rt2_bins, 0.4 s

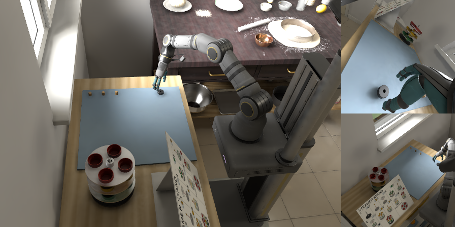R 385 -359 74, 0 -1 -100, 60 80 -1, 62, tips 12 2 105, 18 77 105, 4 77 105. Base. Camera 588 807 1095, -16 -68 -72, -99 15 8

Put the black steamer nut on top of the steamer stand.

0 126 129 106 128 128 128 95 128 133 128 128 122 128 128 122 128 128 128 128
